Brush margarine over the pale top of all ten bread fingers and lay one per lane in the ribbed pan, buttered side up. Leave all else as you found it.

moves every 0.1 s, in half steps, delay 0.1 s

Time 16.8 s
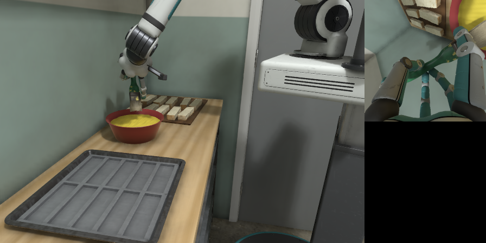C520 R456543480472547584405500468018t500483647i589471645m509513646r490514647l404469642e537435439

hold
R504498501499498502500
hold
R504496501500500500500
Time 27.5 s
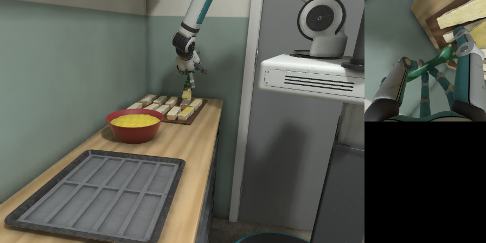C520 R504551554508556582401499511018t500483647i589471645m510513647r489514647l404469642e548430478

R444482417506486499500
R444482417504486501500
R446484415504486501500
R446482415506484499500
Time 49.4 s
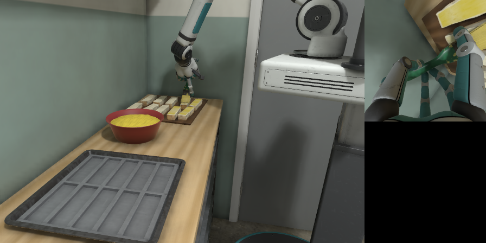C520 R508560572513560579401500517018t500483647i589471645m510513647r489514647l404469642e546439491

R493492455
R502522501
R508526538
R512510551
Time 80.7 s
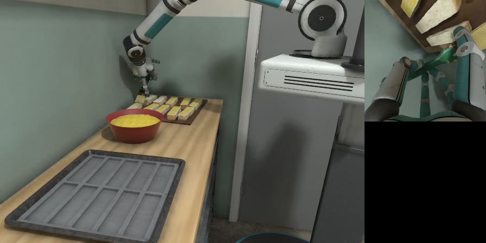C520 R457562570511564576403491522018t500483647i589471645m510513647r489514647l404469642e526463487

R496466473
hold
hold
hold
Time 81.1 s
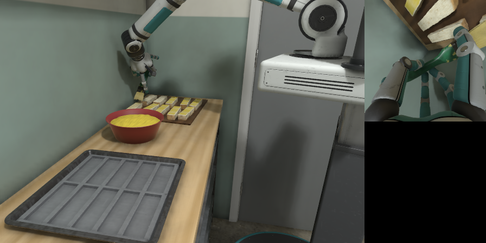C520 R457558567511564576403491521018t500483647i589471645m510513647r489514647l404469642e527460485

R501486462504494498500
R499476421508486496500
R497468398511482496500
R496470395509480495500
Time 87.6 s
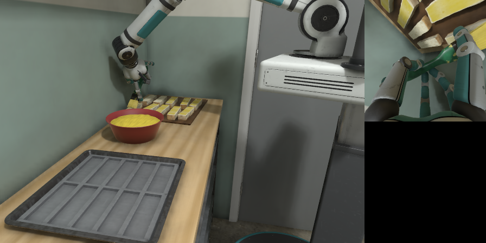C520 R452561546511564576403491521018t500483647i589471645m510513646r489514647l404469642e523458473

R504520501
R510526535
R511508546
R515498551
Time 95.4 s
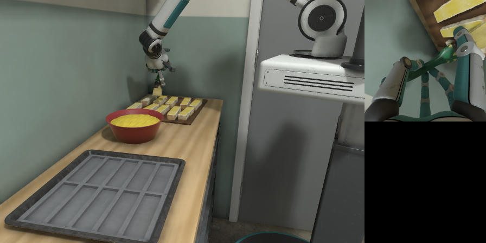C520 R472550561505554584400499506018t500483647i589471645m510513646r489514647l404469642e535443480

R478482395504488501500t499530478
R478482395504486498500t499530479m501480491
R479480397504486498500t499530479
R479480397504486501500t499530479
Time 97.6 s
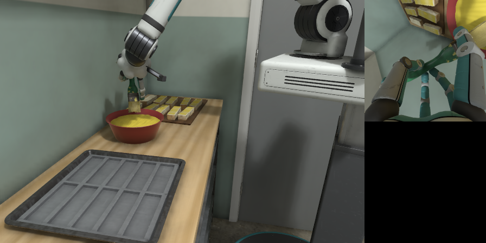C520 R456543480471546584405500468018t500483647i589471645m510513647r489514647l404469642e537435439

hold
hold
R503524503
R505550504
R505550504
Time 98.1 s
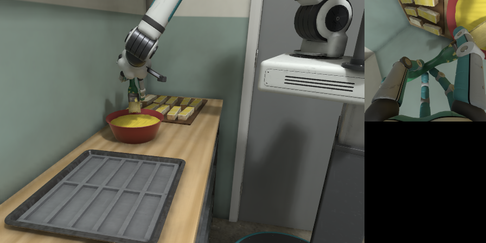C520 R456547481472546584405500468018t500483647i589471645m510513647r489514647l404469642e534438439

R503534503502500501500
R503520503
R502508504
R500502513
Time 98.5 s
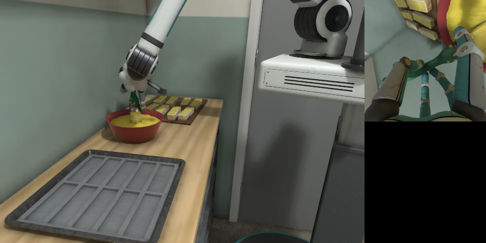C520 R456554481471545585405500468018t500483647i589471645m510513647r489514647l404469642e531442439

R496500523
R493496530
R492490532
R494476526
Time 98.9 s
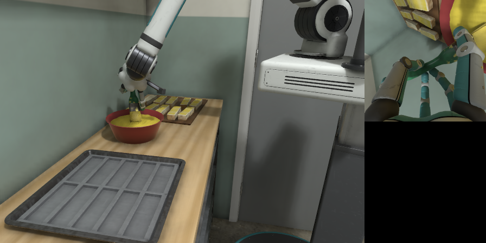C520 R454553487472546584405500468018t500483647i589471645m510513647r489514647l404469642e531442442

R497458519
R498444522500502500500
R496442530500506500500
R492460550497512500500
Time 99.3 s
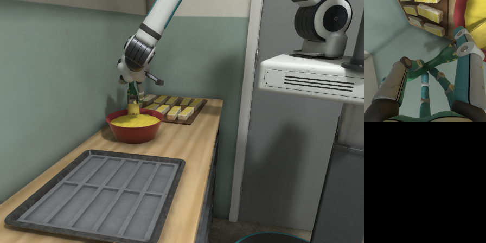C520 R453545491472546585405500469018t500483647i589471645m510513647r489514647l404469642e535436445

R488480571496518499500t499530479m500480490
R487492581493524499500
R491496579489528501500
R498496571486528501500
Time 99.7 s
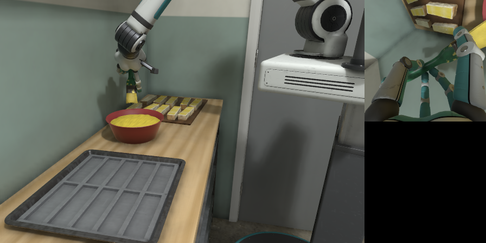C520 R450541506486550586401500484018t500483647i589471645m510513647r489514647l404469642e532439453

R503496562484528500500
R502498557484528500500
R502498554484526500500
R504498545487520500500
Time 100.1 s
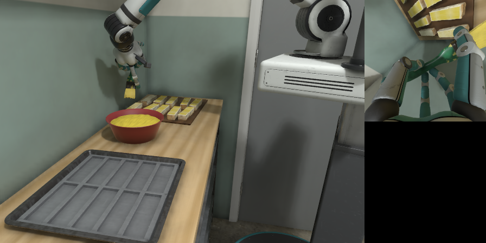C520 R450542520504559580400499505018t500483647i589471645m510513647r489514647l404469642e529444461

R504498532490514499500
R504496517494508501500
R503496505
hold
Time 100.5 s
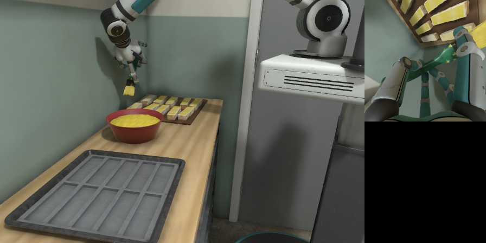C520 R451542525511564576401500515018t500483647i589471645m510513647r489514647l404469642e529445463

hold
R504510524500502503500
R507522548501504506500
R510532569502506507500
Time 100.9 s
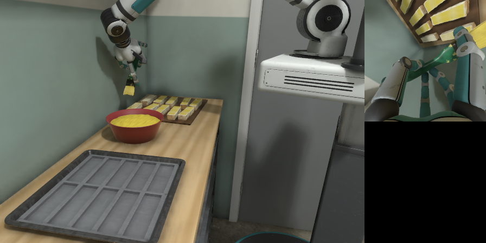C520 R451544530511564576401498516018t500483647i589471645m510513647r489514647l404469642e528447466

R510534579502506510500
R510540579501506508500
R511542571501506508500
R509550549
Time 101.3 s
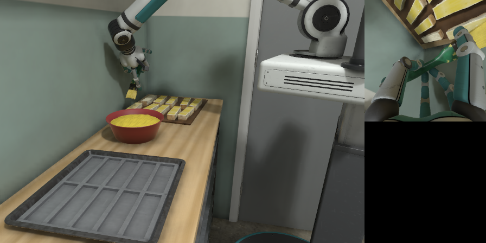C520 R453553547511564576403492521018t500483647i589471645m510513647r489514647l404469642e526454474

R505554528502500504500
R506546521
R508532522
R510516529
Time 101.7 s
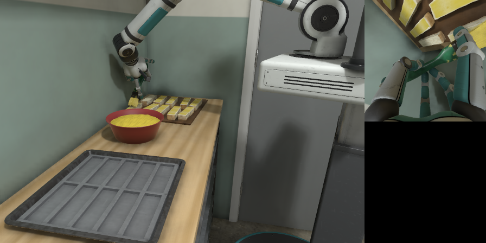C520 R453563552511564576403491521018t500483647i589471645m510513647r489514647l404469642e524461478

R512504536
R512498544
R514498548
R516498550
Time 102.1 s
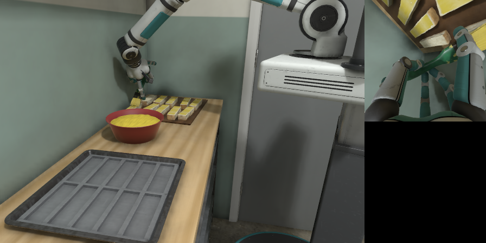C520 R455564560510564576403491521018t500483647i589471645m510513646r489514647l404469642e525463483

R514498548
R512498544
R512496536
R505482509t499530479r503476487
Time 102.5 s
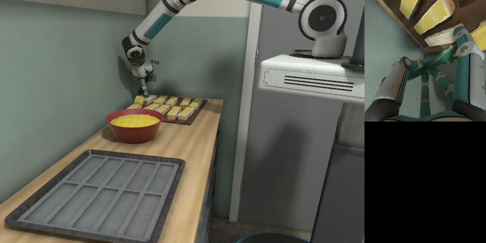C520 R457564570510564576403491521018t500483647i589471645m510513646r489514647l404469642e526464487

R502470488503502500500
R519472518508510494500
R538486563512516489500
R534508565508512494500
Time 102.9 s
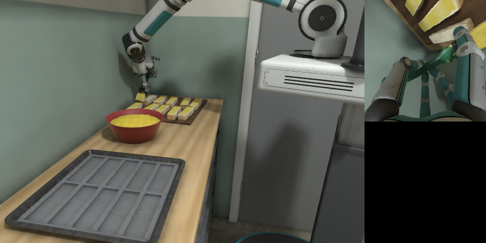C520 R460559574516561578404493526018t500483647i589471645m510513647r489514647l404469642e526465489

R519522539
R513514529
R515504536
R517498545
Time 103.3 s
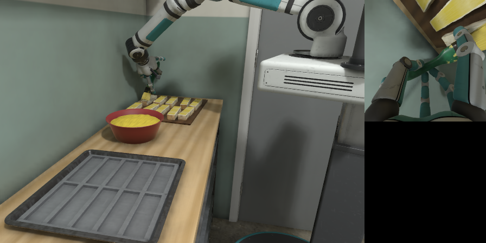C520 R464562585520559578404494529018t500483647i589471645m510513646r489514647l404469642e527470493

R519498552t499530479
R519498555t499530479
R519500555t499530479
R519498555t499530479
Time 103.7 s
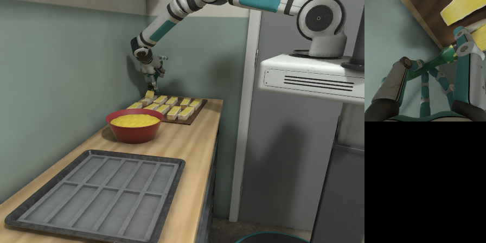C520 R467563595520559578404494529018t500483647i589471645m510513646r489514647l404469642e529474499

R520498554t499530479
R520498548t499530479
R513496537t499530479
R505484509t499530479
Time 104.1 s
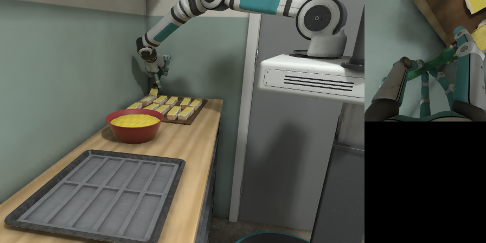C520 R471563606520559578404494529018t500483647i589471645m510513646r489514647l404469642e531478503

R495470478t499530479r503476486
R484470445t499530479
R478484424t499530479
R477494415t499530479r503476487
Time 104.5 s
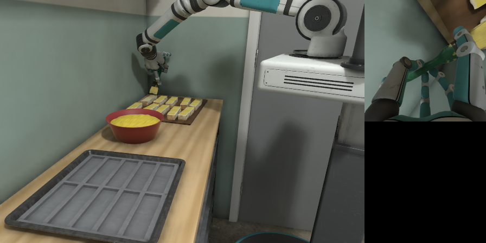C520 R468558597519559579404493528018t500483647i589471645m510513647r490514647l404469642e530470498

R478498417t499530479
R477502418t499530479
R479510425t499530479
R491518461t499530479
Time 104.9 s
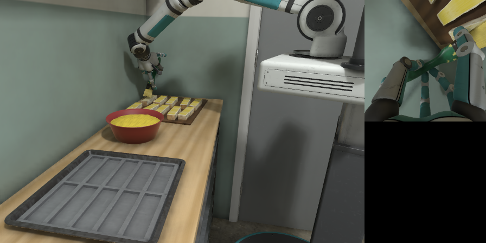C520 R463559581519558579404494528018t500483647i589471645m510513647r490514647l404469642e526466490

R505524504
R518516544
R520502554500500500500
R505480504t499530479
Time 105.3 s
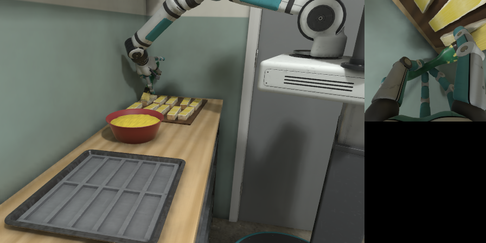C520 R465562585520559579404494529018t500483647i589471645m510513646r489514647l404469642e527470493

R485466449t499530479
R488488456t499530479
R503522500t499530479
R514526533t499530479
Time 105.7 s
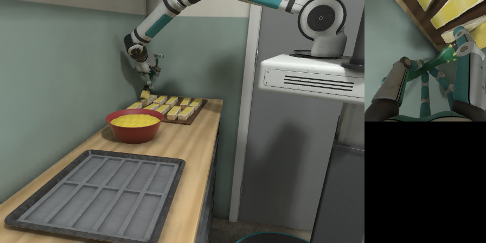C520 R463560578520558579404494528018t500483647i589471645m510513647r489514647l404469642e526468490

R515508544t499530479
R517498548t499530479
R519498552t499530479
R521498556t499530479
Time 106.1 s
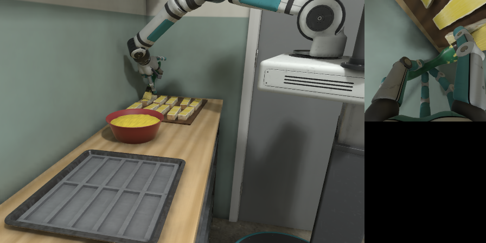C520 R465562588520559579404494529018t500483647i589471645m510513646r489514647l404469642e528471495

R522498558t499530479
R521498556t499530479
R519500555t499530479
R517498551t499530479
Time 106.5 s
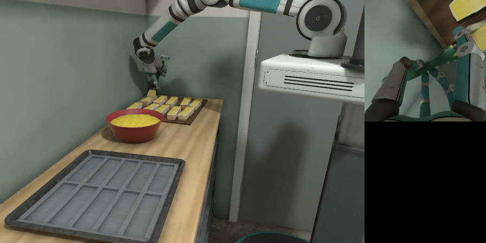C520 R470563602520559578404494529018t500483647i589471645m510513646r489514647l404469642e530476501

R515494538t499530479
R506478505t499530479
R495460475t499530479
R493466474t499530479
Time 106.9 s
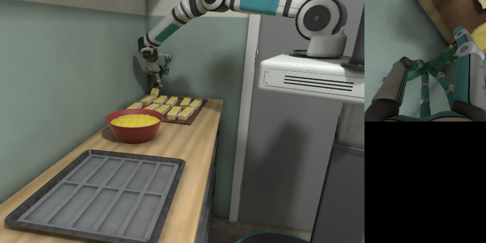C520 R471560605520559579404494529018t500483647i589471645m510513647r489514647l404469642e531473502

Rt499530479
Rt499530479
R502498501t499530479
R504496498499502502500t499530479
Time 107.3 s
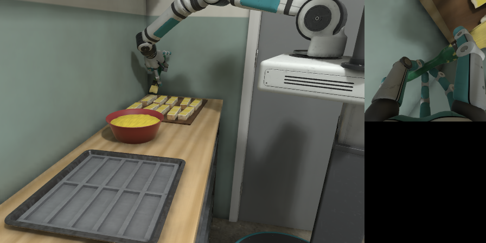C520 R470557603520558579404494529018t500483647i589471645m510513647r489514647l404469642e531472501

R511500496496510507500t499530479
R521506497493520512500t499530479
R528510495489526517500t499530479
R529510493487528518500t499530479
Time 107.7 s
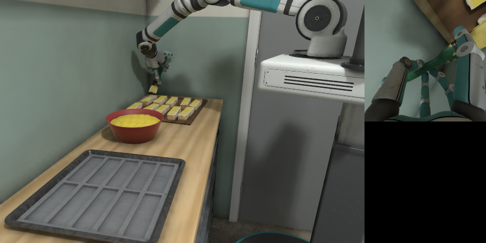C520 R473559602524563574408489538018t500483647i589471645m510513647r489514647l404469642e532473502

R529508493487530518500t499530479
R531510494487530518500t499530479
R531510494487530518500t499530479
R529508496489530519500t499530479
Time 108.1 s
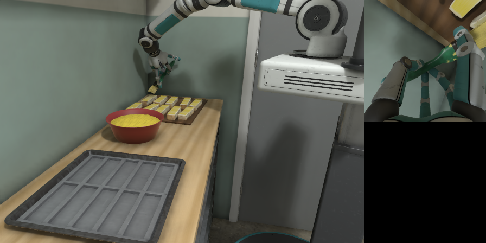C520 R479562601530573562421482559018t500483647i589471645m510513647r489514647l404469642e534473505

R529510493489528519500t499530479
R532510493487528518500t499530479
R531510494487530518500t499530479
R531510494487530518500t499530479
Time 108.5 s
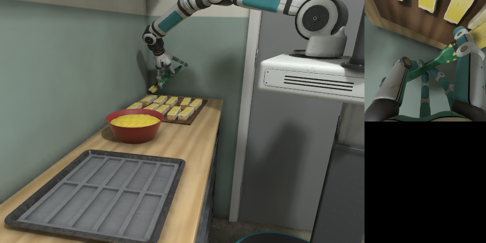C520 R485564599531582548439478576018t500483647i589471645m510513647r489514647l404469642e537471508

R531510494487528518500t499530479
R531510494486528520500t499530479
R531510494486530520500t499530479
R531510494489530519500t499530479
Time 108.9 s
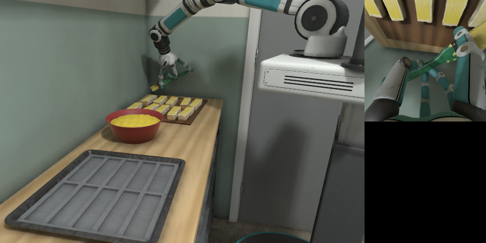C520 R491567598528590533461479590018t500483647i589471645m510513647r489514647l404469642e541469511

R531510494489528519500t499530479
R532510493487528518500t499530479
R534510494487528518500t499530479
R531510494487528518500t499529479
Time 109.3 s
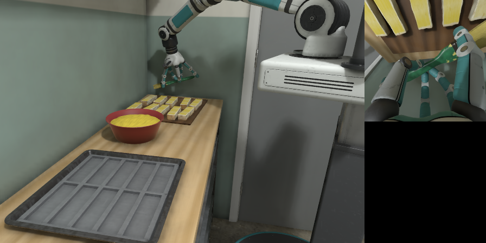C520 R497570596521596520484483597018t500483647i589471645m510513647r489514647l404469642e546466515

R532510493487530518500t499529479
R532510493487530518500t499530479
R531510494489528519500t499530479
R529510493489528519500t499529479
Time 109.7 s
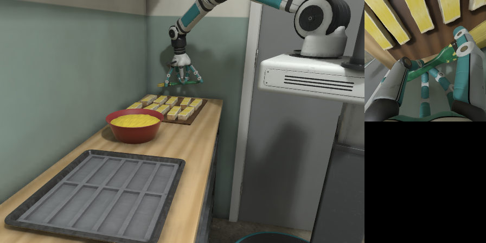C520 R504573595510599508508492599018t500483647i589471645m510513647r489514647l404469642e552463518

R526508493490524515500t499529479
R519506495493516512500t499529479
R511502496496508507500t499530479
Rt499530479
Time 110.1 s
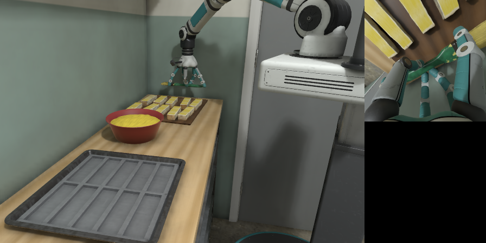C520 R508575594500600500524499597018t500483647i589471645m510513647r489514647l404469642e556461520

Rt499529479
Rt499529479
Rt499529479
Rt499529479
Rt499529479
R501498496t499529479
Rt499529479
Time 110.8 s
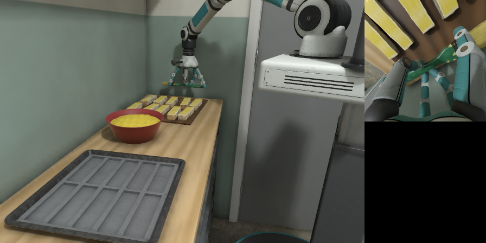C520 R508575593500600500524500597018t500483647i589471645m510513647r489514647l404469642e556461519

Rt499529479r503476486
Rt499529479
Rt499529479
R495494496501496498500t499530479
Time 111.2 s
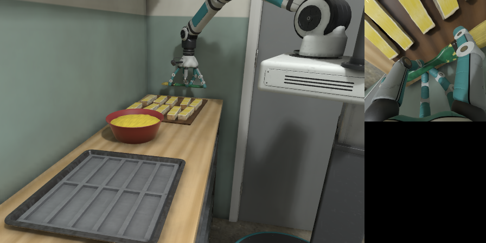C520 R508575593500600500524500597018t500483647i589471645m510513646r490514647l404469642e556461519

R485490496505488491500t499530479r503476487
R475486492509480486500t499530479
R471484491510474485500t499530479
R469480490511472483500t499530479
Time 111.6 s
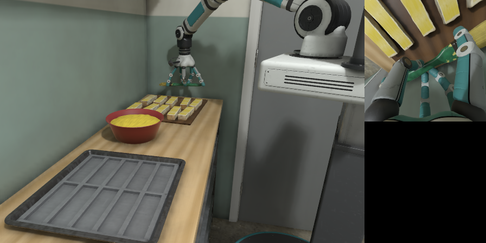C520 R503573592508600506510493599018t500483647i589471645m510513647r490514647l404469642e552461517

R469480490513472482500t499530479
R468482489513472482500t499530479
R469482490513472482500t499530479
R469482490513472482500t499530479
